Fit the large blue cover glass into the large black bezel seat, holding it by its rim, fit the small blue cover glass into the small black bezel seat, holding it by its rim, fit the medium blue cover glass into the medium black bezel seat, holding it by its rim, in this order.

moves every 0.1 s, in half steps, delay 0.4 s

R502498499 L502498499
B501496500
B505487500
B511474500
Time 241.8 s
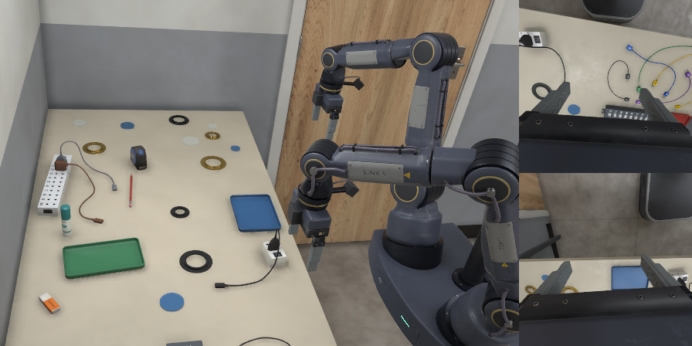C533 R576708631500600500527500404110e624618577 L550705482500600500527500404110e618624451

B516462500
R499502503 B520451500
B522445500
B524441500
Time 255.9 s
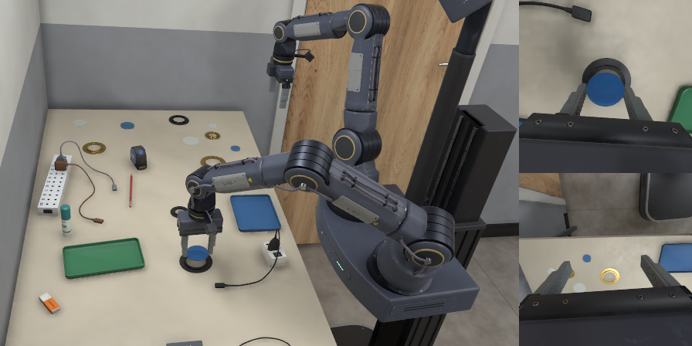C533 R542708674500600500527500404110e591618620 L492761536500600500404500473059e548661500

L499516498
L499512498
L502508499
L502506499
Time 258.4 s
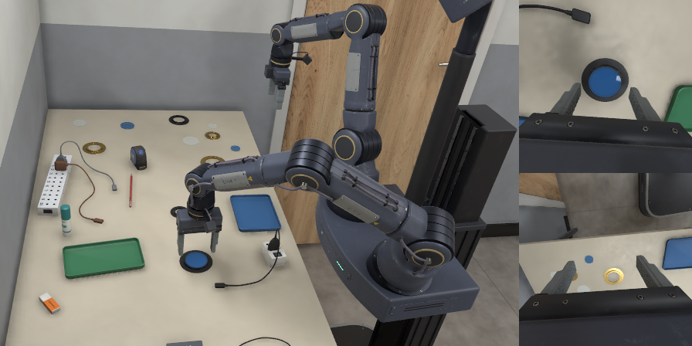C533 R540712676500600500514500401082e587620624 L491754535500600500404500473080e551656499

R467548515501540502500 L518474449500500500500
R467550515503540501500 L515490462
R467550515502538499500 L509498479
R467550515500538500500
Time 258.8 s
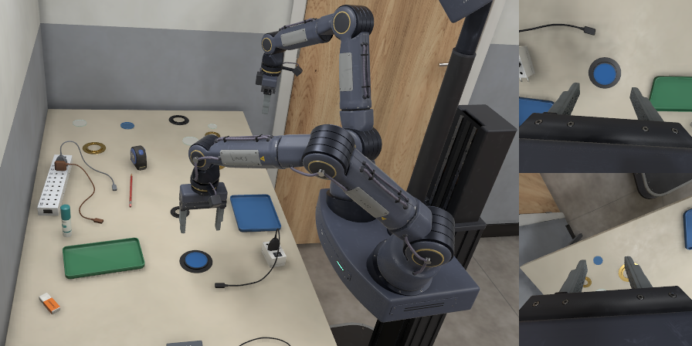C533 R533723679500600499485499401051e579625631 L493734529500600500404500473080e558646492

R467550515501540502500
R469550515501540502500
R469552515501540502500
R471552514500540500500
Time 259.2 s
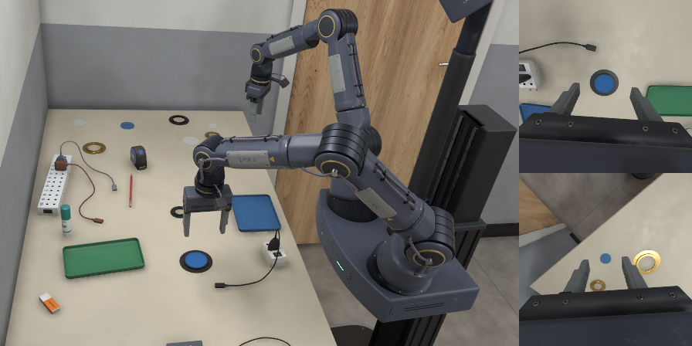C533 R525734682501600500457500410051e570631637 L495732522500600500404500473080e560644489

R475552512500540500500
R478550509500540500500
R485542506503540501500
R489540505503540501500
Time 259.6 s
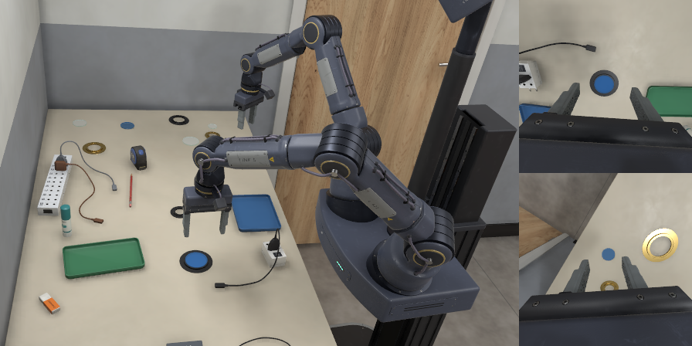C533 R518745686500600500433500425051e561639642 L495732522500600500404500473080e560644489

R494532502501540502500
R498528501500538500500
R502518499500530500500
R502512499501522502500
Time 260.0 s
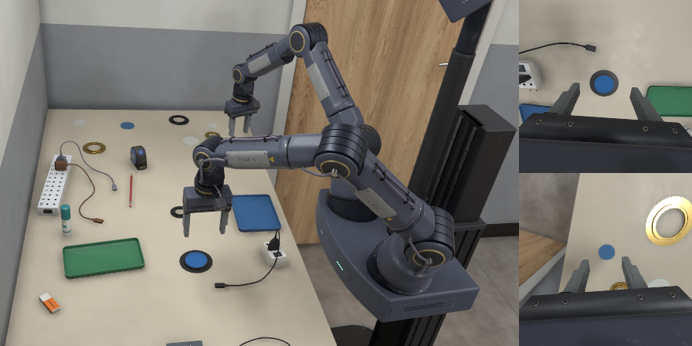C533 R514755688500600500415500448051e554645644 L495732522500600500404500473080e560644489

R502504499
hold
R502498499500500500500
R502498499
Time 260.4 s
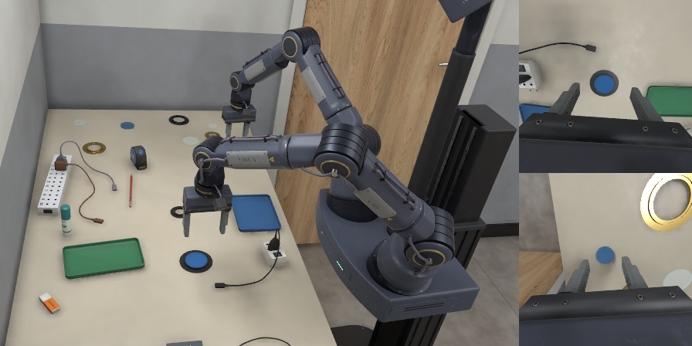C533 R513760688500600500405500470051e551648645 L495732522500600500404500473080e560644489

R504502498
R504512498
R504524498
R502530499
R502528499500500500500
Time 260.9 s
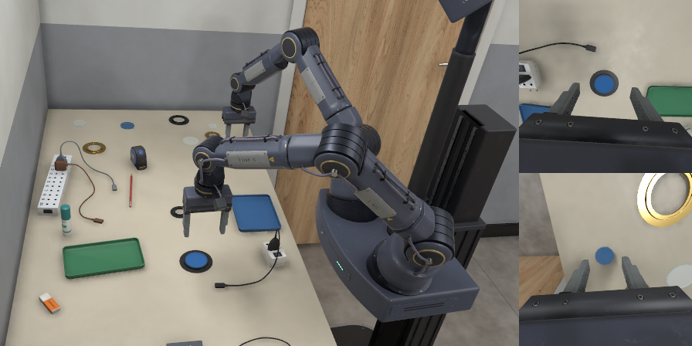C533 R513761688500600500404500473051e551648645 L495732522500600500404500473080e560644489

R504520498
R502510499
R502504499
hold
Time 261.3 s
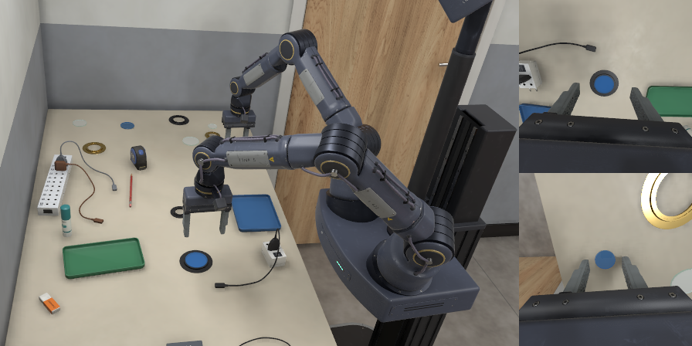C533 R513766688500600500404500473051e549652646 L495732522500600500404500473080e560644489

hold
hold
R502498499
hold
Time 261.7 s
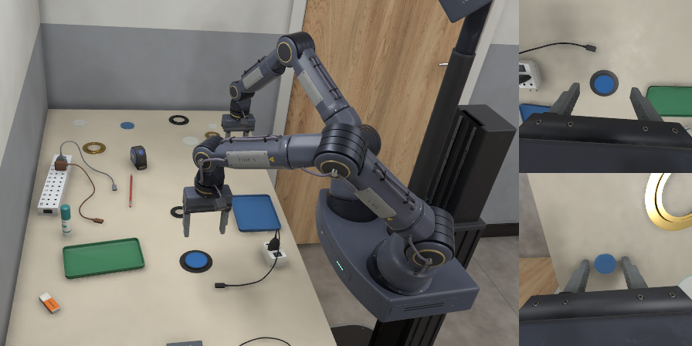C533 R513769688500600500404500473051e548653647 L495732522500600500404500473080e560644489

hold
hold
hold
hold
R504496498
hold
hold
hold
R504498498500500500480
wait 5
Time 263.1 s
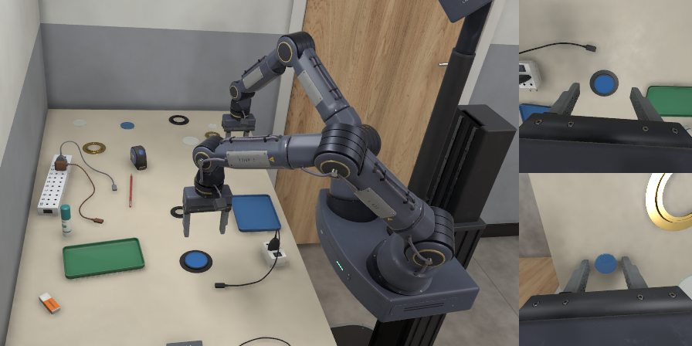C533 R514768688500600500404500473051e549653647 L495732522500600500404500473080e560644489

hold
hold
R502498499500500500496
hold
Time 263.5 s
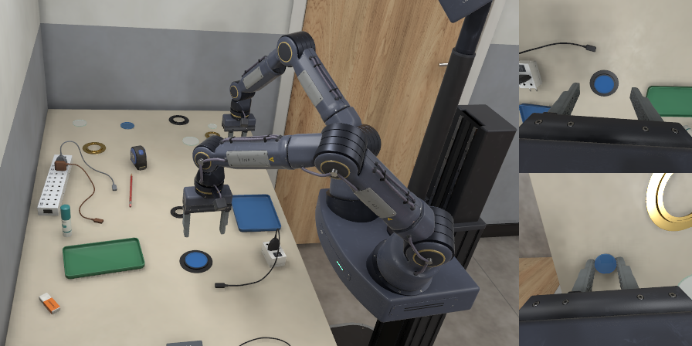C533 R514768688500600500404500473034e549653647 L495732522500600500404500473080e560644489

hold
R501474497
R498450490
R489432468
R480434439
R470452415
R466470400
R464486396e493478462
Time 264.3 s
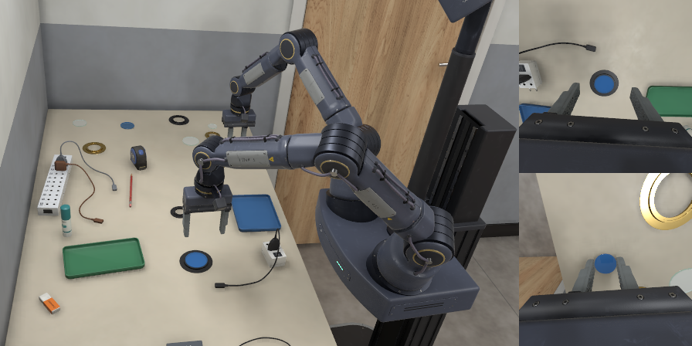C533 R513760685500600500404500473034e551647643 L495732522500600500404500473080e560644489

R463494394
R462498397
R463498394
R463498392
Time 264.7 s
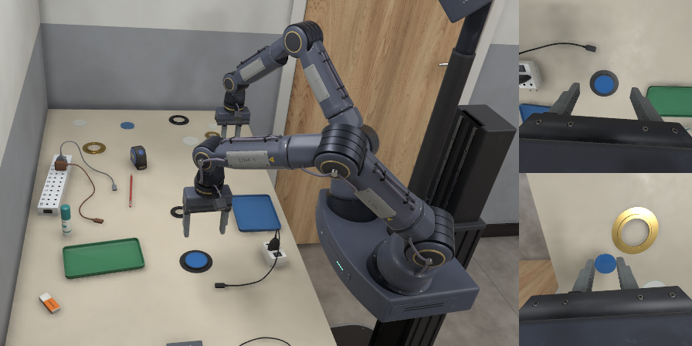C533 R505753666500600500404500473034e551639634 L495732522500600500404500473080e560644489

R463498392
R463498392
R461498395
R461498395
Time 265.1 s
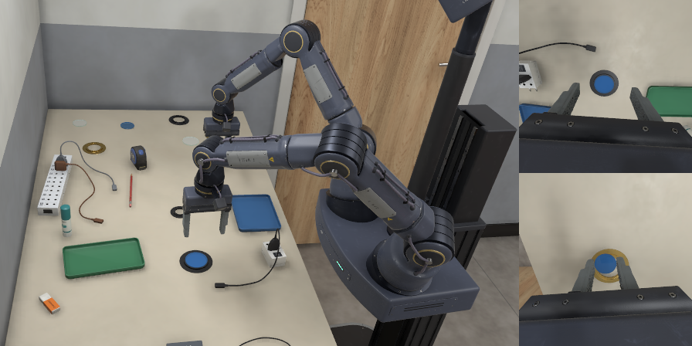C533 R497753645500600500404500473034e547637625 L495732522500600500404500473080e560644489

R464498396
R464498396
R461498395
R462504397
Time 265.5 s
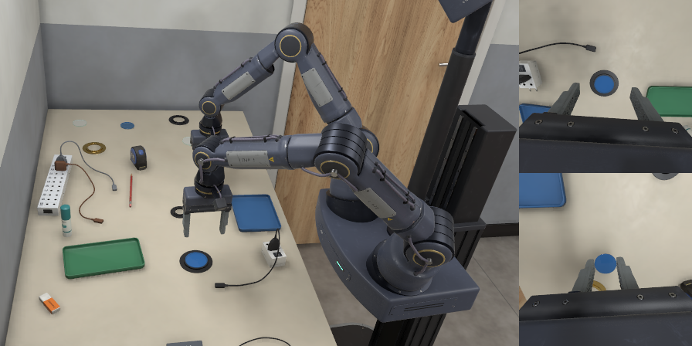C533 R489753623500600500404500473034e542637615 L495732522500600500404500473080e560644489

R465508398
R472518414
R477526434
R489530461
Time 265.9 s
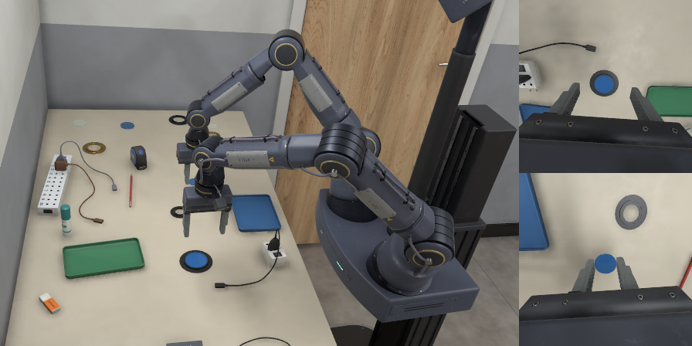C533 R481754601500600500404500473034e536640603 L495732522500600500404500473080e560643489

R496528484
R501516497
hold
hold
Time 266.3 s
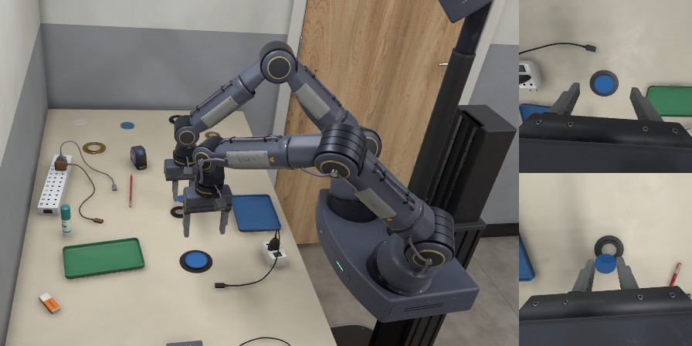C533 R475759587501600500404501473034e531645595 L495732522500600500404500473080e560643489

hold
R500508500
R498516501
R500520500
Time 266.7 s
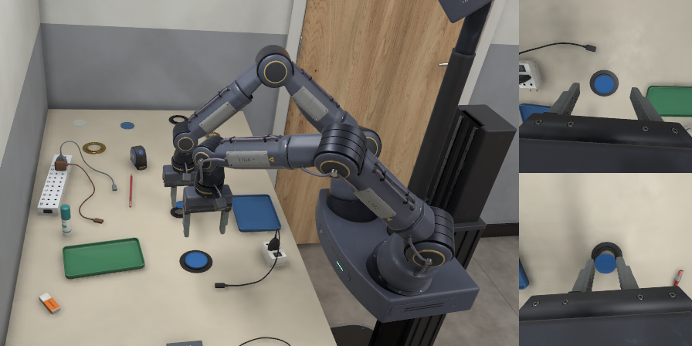C533 R475761587500600500404500473034e530646595 L495732522500600500404500473080e560643489

R500516500
R502512499
R502508499
R504506498
R502504499
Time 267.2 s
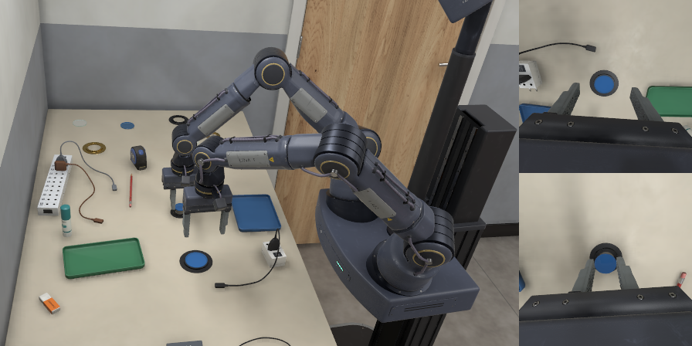C533 R475765587500600500404500473034e528649594 L495732522500600500404500473080e560643489

hold
hold
hold
R502498499500500500510
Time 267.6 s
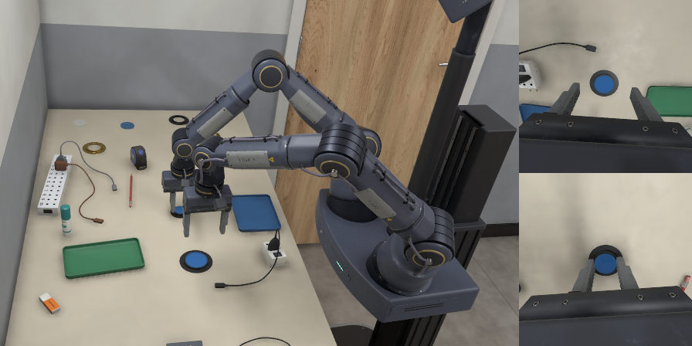C533 R475767587500600500404500473034e527650594 L495732522500600500404500473080e560643489

R502498499500500500509
hold
hold
hold
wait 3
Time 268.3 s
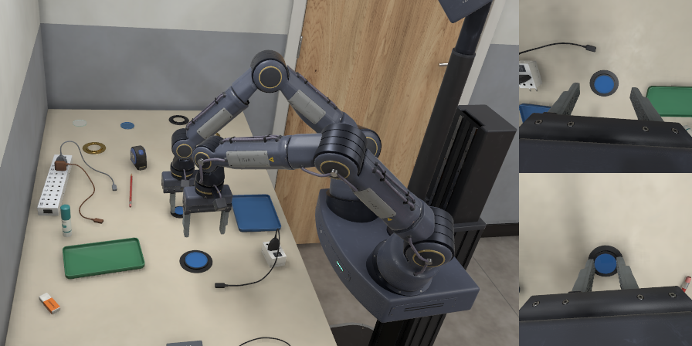C533 R475767587500600500404500473041e527650594 L495732522500600500404500473080e560643489

R502480499500500500523
R502460499
R504436498
R504424498
R502420499e531464513
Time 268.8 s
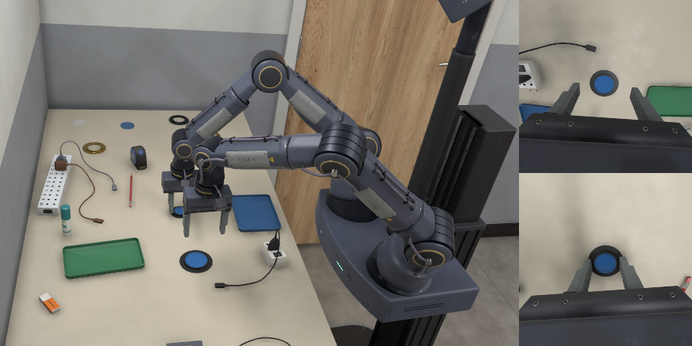C533 R475766587500600500404500473043e528649594 L495732522500600500404500473080e560643489

R502426499
R502442499
R502454499
R502474499
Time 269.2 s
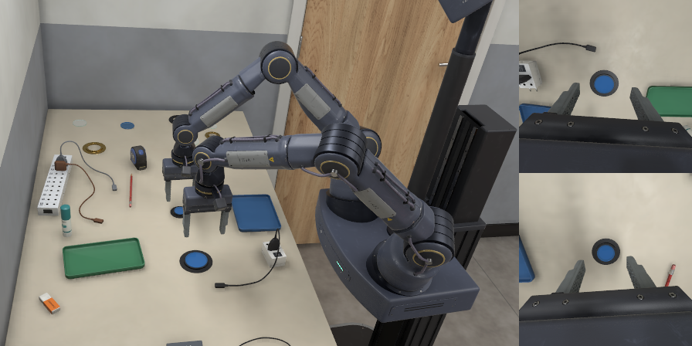C533 R475751587500600500404500473066e534642596 L495732522500600500404500473080e560643489

hold
hold
hold
hold
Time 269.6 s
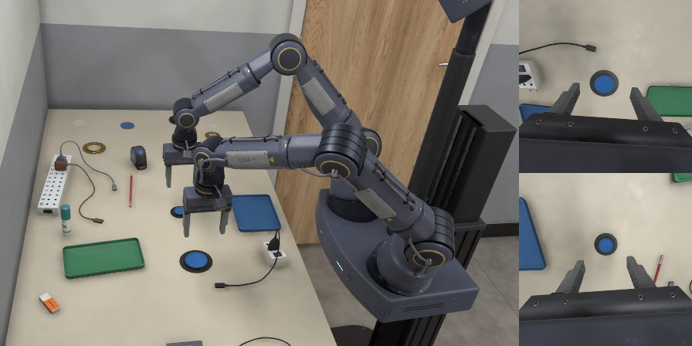C533 R475742587500600500404500473066e538638597 L495732522500600500404500473080e560644489

B499495502
B498487504
B497477507
B495468510
B494459513
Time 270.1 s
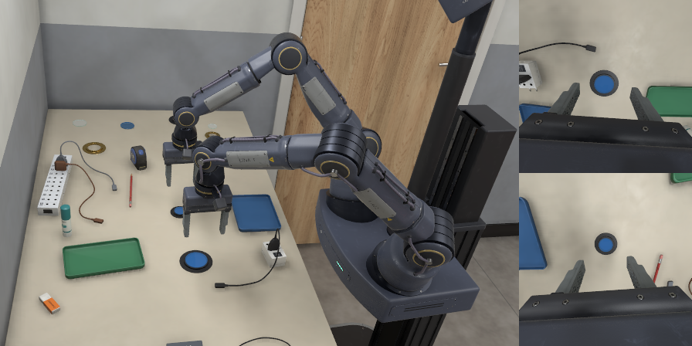C533 R475742587501600500404500473066e538638598 L495732522500600500404500473080e560643489

B493451515
B492445517
B491439519
B490434520
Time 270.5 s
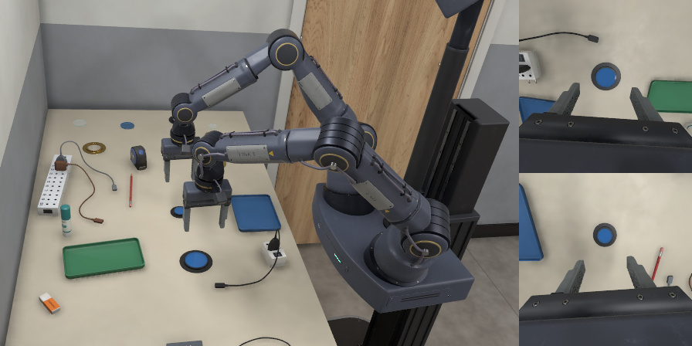C533 R472742595500600500405500470066e535638608 L495732531500600500405500470080e560643500

B490429522
B490428522
B490428522
B490429522
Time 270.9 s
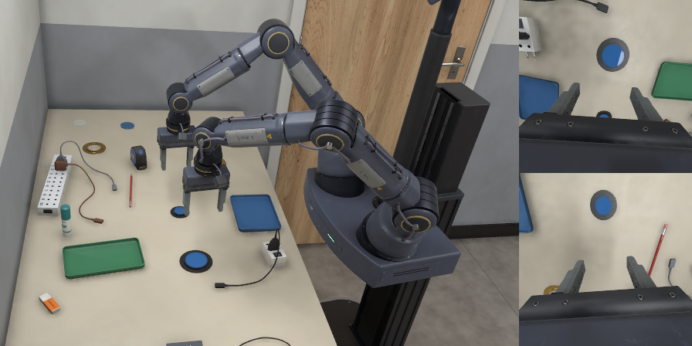C533 R467742612500600500406500465066e529638627 L492732549500600500406500465080e560643521

B490432521
B490435520
B491440519
B492445517
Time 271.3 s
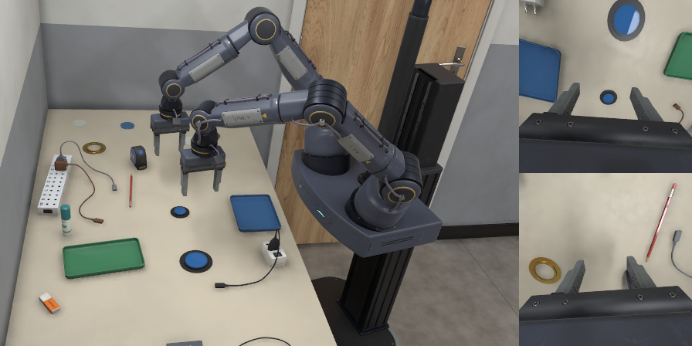C533 R458742632501600500409500459066e519638651 L488732571500600500409500459080e557644547

B493452514
B494460512
B496469510
B497479507
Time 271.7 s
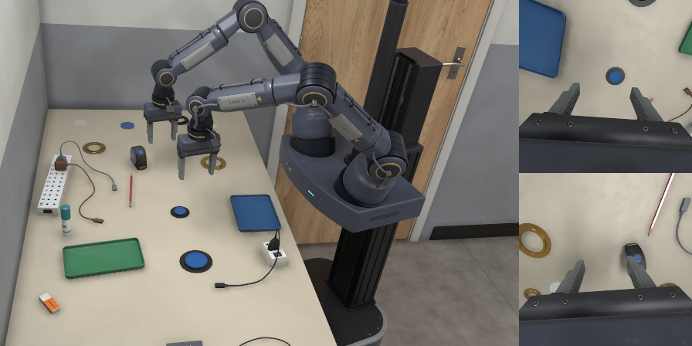C533 R451742648501600500411500454066e510638671 L484732589500600500411500454080e554644569

B498489503
hold
L504498498
hold
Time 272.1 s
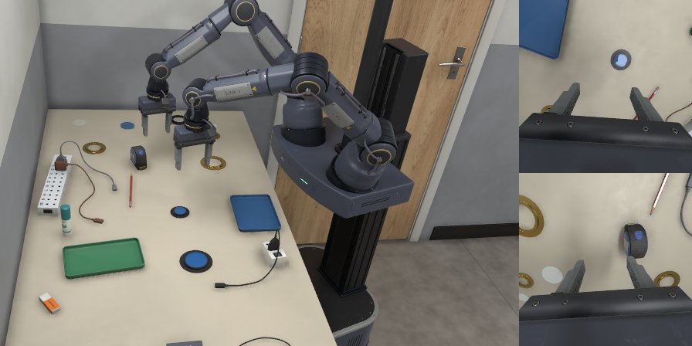C533 R446742657501600500412500452066e505638681 L481732598500600500412500452080e551643580

hold
hold
hold
hold
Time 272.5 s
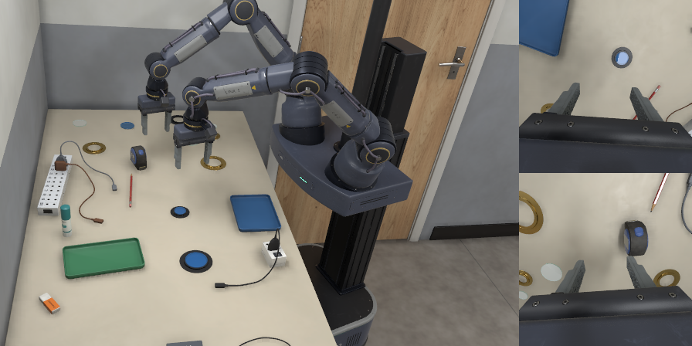C533 R446742657501600500413500451066e505638682 L481732598500600500413500452080e551643581

R490498519500502500500
R475498540500504500500
R460498566500506500500
R450500579500508500500
R444500590500510500500
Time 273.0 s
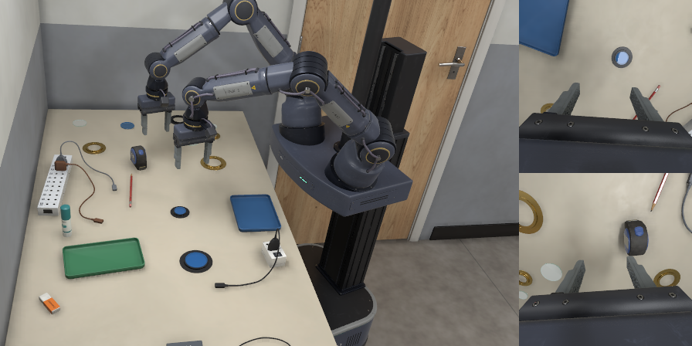C533 R446742657501600500413500452066e505638682 L481732599500600500413500452080e551643581

R443500592500510500500
R443498592501508502500
R442498591501508502500
R444504590501510502500
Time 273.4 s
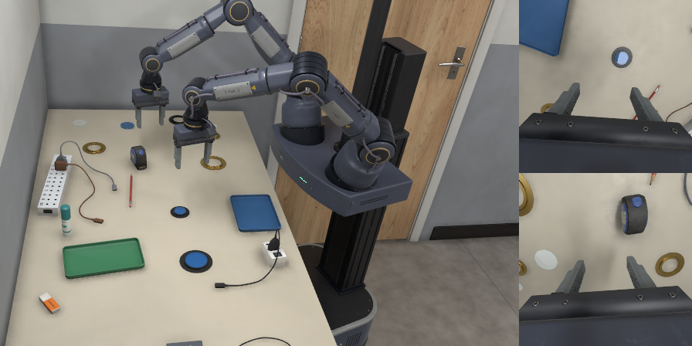C533 R436742671501600500410500456066e500642688 L481732599500600500413500452080e551643581

R444514590500510500500
R450534579500510500500
R458554567501510502500
R472564544501510502500
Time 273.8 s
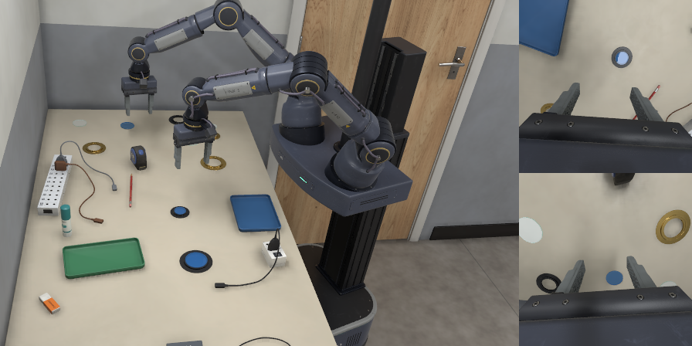C533 R424742691501600500408500462066e493650695 L481732599500600500413500452080e551643581

R486564523501508502500
R498550505501506502500
R503534501501504502500
R503516501
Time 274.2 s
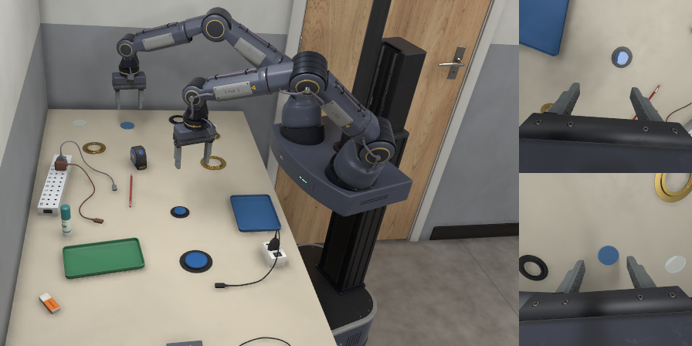C533 R414751706501600500405500469066e486665700 L481732599500600500413500452080e551643581

hold
R502498499
hold
R504498498
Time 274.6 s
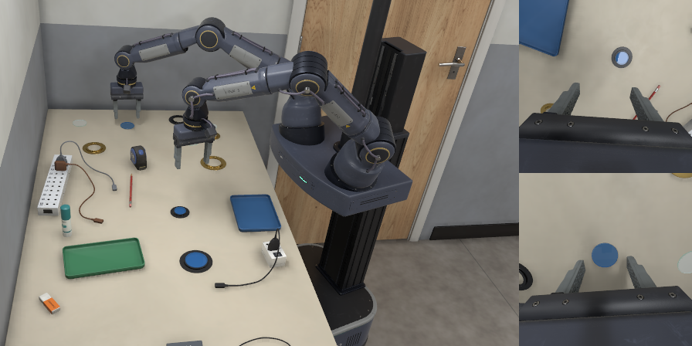C533 R413761708500600500404500472066e484669700 L481732599500600500413500452080e551643581

R504510498
R504524500
R504532500
R503526501500502500500
R502518499
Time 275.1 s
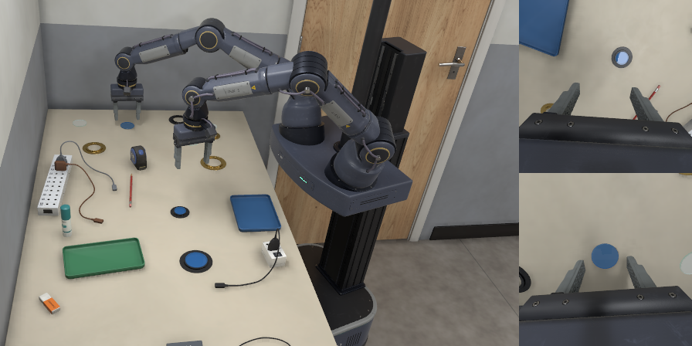C533 R412762708500600500404500472066e484670700 L481732599500600500413500452080e551643581

R502510499
R504504498
hold
hold
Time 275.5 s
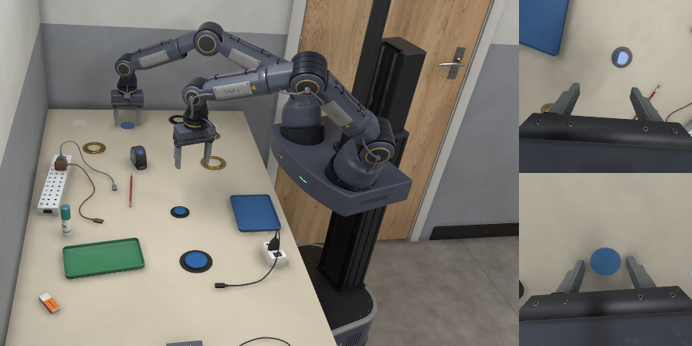C533 R413768708500600500404500473066e482673700 L481732599500600500413500452080e551643581

hold
R502498499
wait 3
R502496499500500500480
hold
hold
R504498498
hold
